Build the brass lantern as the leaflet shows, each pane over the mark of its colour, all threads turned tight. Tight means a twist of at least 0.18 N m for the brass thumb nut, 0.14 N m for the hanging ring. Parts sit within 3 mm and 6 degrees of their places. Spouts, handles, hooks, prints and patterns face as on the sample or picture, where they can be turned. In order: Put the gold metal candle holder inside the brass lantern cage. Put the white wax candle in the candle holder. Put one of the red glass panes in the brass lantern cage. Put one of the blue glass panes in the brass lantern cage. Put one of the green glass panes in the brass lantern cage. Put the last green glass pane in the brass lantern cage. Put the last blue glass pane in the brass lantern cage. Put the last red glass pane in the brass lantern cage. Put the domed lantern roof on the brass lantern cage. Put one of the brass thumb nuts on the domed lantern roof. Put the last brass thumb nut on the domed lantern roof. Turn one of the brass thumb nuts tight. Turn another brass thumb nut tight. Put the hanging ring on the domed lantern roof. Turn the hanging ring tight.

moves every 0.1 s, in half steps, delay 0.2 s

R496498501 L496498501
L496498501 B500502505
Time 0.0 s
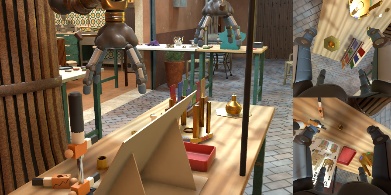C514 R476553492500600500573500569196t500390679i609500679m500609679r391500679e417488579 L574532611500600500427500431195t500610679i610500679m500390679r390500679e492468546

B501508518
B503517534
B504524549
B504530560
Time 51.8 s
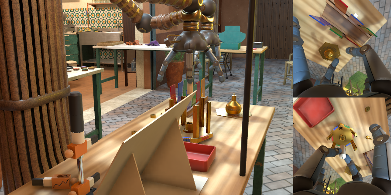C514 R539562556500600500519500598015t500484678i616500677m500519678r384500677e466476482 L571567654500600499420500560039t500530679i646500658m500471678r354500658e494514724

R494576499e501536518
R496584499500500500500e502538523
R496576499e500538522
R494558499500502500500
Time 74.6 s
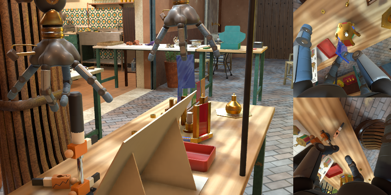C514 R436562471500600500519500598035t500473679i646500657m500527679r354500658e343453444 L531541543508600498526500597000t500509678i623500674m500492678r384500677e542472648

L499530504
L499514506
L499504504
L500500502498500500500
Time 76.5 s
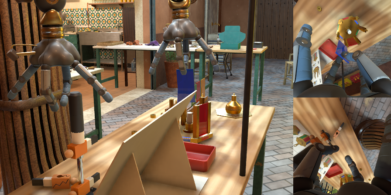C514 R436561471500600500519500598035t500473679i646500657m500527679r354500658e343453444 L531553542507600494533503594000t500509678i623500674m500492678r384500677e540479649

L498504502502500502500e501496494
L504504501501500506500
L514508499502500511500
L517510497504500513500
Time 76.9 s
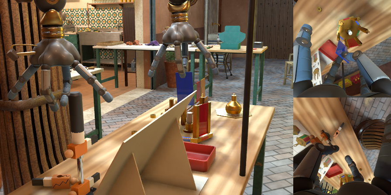C514 R436562471500600500519500598035t500473679i646500657m500527679r354500658e343453444 L531555541505600495533503594000t500509678i623500674m500492678r384500677e540480649

L511506498502500509500
hold
hold
hold
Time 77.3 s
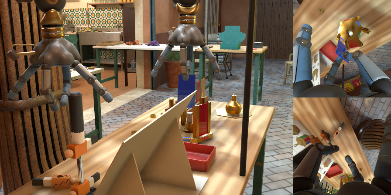C514 R436562471500600500519500598035t500473679i646500657m500527679r354500658e343453444 L534557541498600497532504595000t500509678i623500674m500492678r384500677e540481648

L499520504
L499544504
L499562504
L500568502e488528490
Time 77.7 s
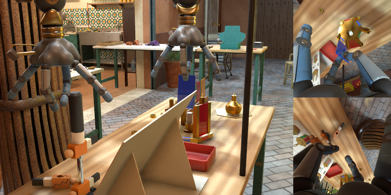C514 R436562471500600500519500598035t500473679i646500657m500527679r354500658e343453444 L533561541498600497532504595000t500509678i623500674m500492678r384500677e539484648

L498572502e488528490
L499570504
L499558504
L499544504
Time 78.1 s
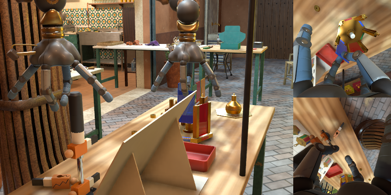C514 R436562471500600500519500598035t500473679i646500657m500527679r354500658e343453444 L533575541498600497532504595000t500509678i623500674m500492678r384500677e536490647

L499530504
L499520504
L500508502
hold
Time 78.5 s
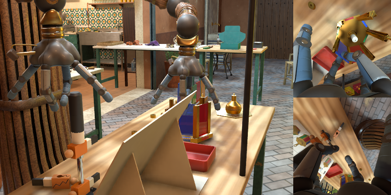C514 R436562471500600500519500598035t500473679i646500657m500527679r354500658e343453444 L533585541498600497532504595000t500509678i623500674m500492678r384500677e534495646

hold
Lt500482488m500526482
Lt500494497m500509495
Lt500501500m500499500
L499494504t500501500
L499468504t500502499m500499499
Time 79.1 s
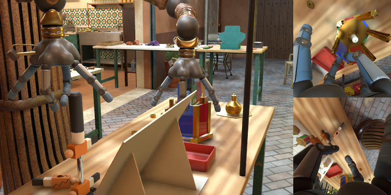C514 R436562471500600500519500598035t500473679i646500657m500527679r354500658e343453444 L533585541499600497532504595001t500511678i623500674m500490679r384500677e534495646

L501440506500498500500t500502499m500499499e514468501
L504436521500492500500t500505500i504500497m500494499r494500497
L505450540500482500500t500508501i513500492m500490501r483500491
L512466576502470500500i515500490r483500490
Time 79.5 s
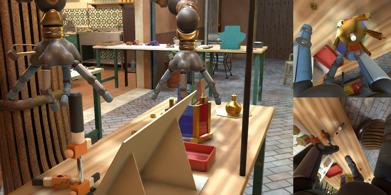C514 R436562471500600500519500598035t500473679i646500657m500527679r354500658e343453444 L534574544499600496528504596008t500515678i625500673m500487678r381500676e537490649

L521476606502460500500i513500491m500495501r484500489e501502596
L526488625502454500500i509500492r486500490e491506612
L527492629502450502500i509500492r488500491e482510617
L525498631502450502500i509500492r493500494e473514615
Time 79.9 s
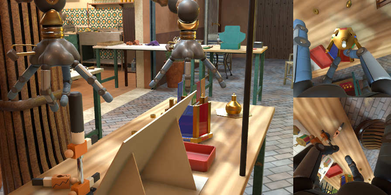C514 R436561471500600500519500598035t500473679i646500657m500527679r354500658e343453444 L538570563501600497502503600020t500520679i638500664m500480679r362500664e536490669

L525502631502450500500i507500494e465514611
L525502629504450501500i503500497r498500498e460512608
L525506629504452503500i503500497r495500496e452512605
L525508631502452502500i503500497e447510600
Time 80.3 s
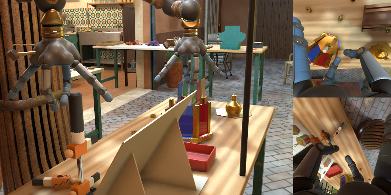C514 R436562471500600500519500598035t500473679i646500657m500527679r354500658e343453444 L545570594501600498460502592020t500520679i642500661m500480679r357500661e528493696

L527510631502450500500r498500498e442508595
L527512629502450500500e437508588
L527516627502452502500i505500496e434508579
L524520622502452502500e434510569
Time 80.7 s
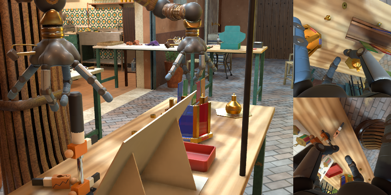C514 R436561471500600500519500598035t500473679i646500657m500527679r354500658e343453444 L551572622501600498429502571020t500520679i643500660m500480679r354500658e515495718

L522524614504456501500i502500498
L517528586504464501500
L510528555502476500500
L505518527502488500500
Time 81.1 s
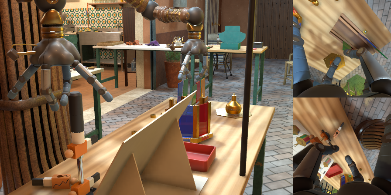C514 R436561471500600500519500598035t500473679i646500657m500527679r354500658e343453444 L555577642500600499412500548020t500520679i646500658m500480679r354500658e501498731

hold
hold
L498498500500500498500
hold
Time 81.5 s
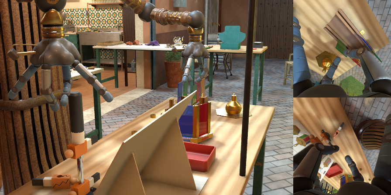C514 R436561471500600500519500598035t500473679i646500657m500527679r354500658e343453444 L556580646499600500410499543020t500520679i646500658m500480679r354500658e499499732

hold
hold
hold
L496500499
hold
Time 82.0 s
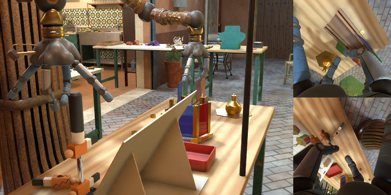C514 R436561471500600500519500598035t500473679i646500657m500527679r354500658e343453444 L556580646500600500410500543020t500520679i646500658m500480679r354500658e498499732

L498500500
hold
hold
L500518500t500498500m500503500
L502536498t500496500m500505500
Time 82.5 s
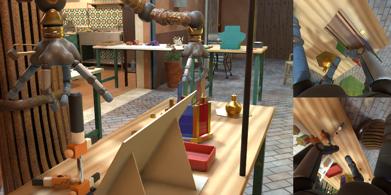C514 R436561471500600500519500598035t500473679i646500657m500527679r354500658e343453444 L555580645500600500410500543020t500520679i646500658m500480679r354500658e498500732

L500538498t500496500m500505500
L500528500t500495500m500506499
L498514502498502500500t500496500m500506499
Lt500495500m500505500
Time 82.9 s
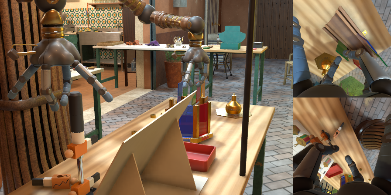C514 R436561471500600500519500598035t500473679i646500657m500527679r354500658e343453444 L556588645500600500410500543008t500514679i646500658m500486679r354500658e498503730

L498498502500500500500t500495500m500505500
L500498500500498500500t500495500m500505500
L500500500t500496498m500506497
L498494502500500500500t500488491i495500504m500520486r505500504e508492499
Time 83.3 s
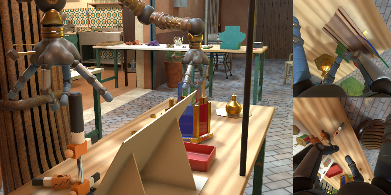C514 R436561471500600500519500598035t500473679i646500657m500527679r354500658e343453444 L556588645500600500410500543001t500510680i646500658m500490680r354500658e497503730

L498466502t500479485i493500506m500531476r507500506
L496434497t500477483i492500506m500534473r508500506
L488424475500494500500t500477484i492500506m500533474r508500506
L479426447498486502500i492500506r508500506
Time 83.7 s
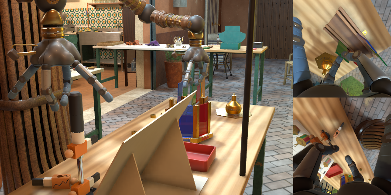C514 R436561471500600500519500598035t500473679i646500657m500527679r354500658e343453444 L556581644500600500410500543000t500509678i639500663m500492678r361500663e499500732

L467430417498480502500i492500505r508500505e542502459
L460434397498478502500i492500505r508500505e551506442
L456436388498476502500i492500505r508500505e554512429
L454440386496476501500i492500505r508500505e554514418
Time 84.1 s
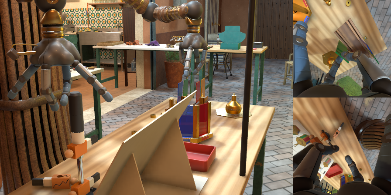C514 R436561471500600500519500598035t500473679i646500657m500527679r354500658e343453444 L549564625500600498404500528000t500509678i628500670m500492678r372500670e507500724

L454444386496478501500i491500505r509500505e562498416
L454446386496478501500e573472414
L454448384496476501500i495500502r505500502e574460410
L452452383496476501500i497500501r504500502e569456403
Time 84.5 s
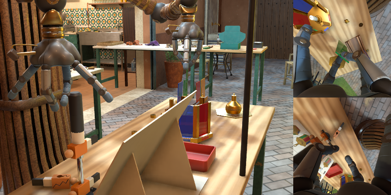C514 R436561471500600500519500598035t500473679i646500657m500527679r354500658e343453444 L539552599500600496401500511000t500509678i619500676m500492678r381500676e520499706

L453456381496476501500e557472393
L453462381494478501500e540492383
L453472381494478499500e527504379
L454484388494478499500e516506381
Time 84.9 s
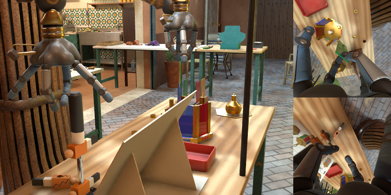C514 R436562471500600500519500598035t500473679i646500657m500527679r354500658e343453444 L530544576500600494400500495000t500509678i616500677m500492678r384500677e533493683

L463506414496482499500e504514411
L477526447496488499500e495520450
L490532480496494499500e491520482
L500526500e494514501
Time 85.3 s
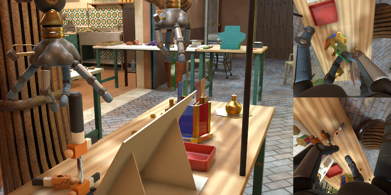C514 R436562471500600500519500598035t500473679i646500657m500527679r354500658e343453444 L522545555502600492402500481000t500509678i616500677m500492678r384500677e535495663

L501516506
hold
hold
hold
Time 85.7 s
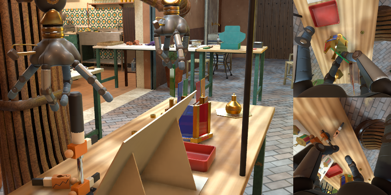C514 R436561471500600500519500598035t500473679i646500657m500527679r354500658e343453444 L522548555502600491402500480000t500509678i616500677m500492678r384500677e534497663

hold
hold
hold
hold
hold
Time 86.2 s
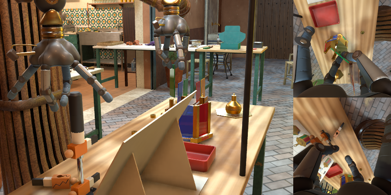C514 R436562471500600500519500598035t500473679i646500657m500527679r354500658e343453444 L522548555502600491402500480000t500509678i616500677m500492678r384500677e534497663

L499498504
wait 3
L500510502498498498500
L500520500499498496500
L498522500
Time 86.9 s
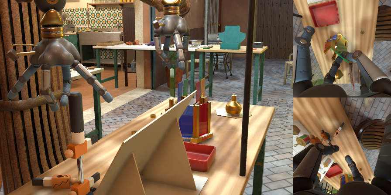C514 R436562471500600500519500598035t500473679i646500657m500527679r354500658e343453444 L522549555502600491402500480000t500509678i616500677m500492678r384500677e533497664

L500516502
L499510506
L498506510
L497506506502500498500
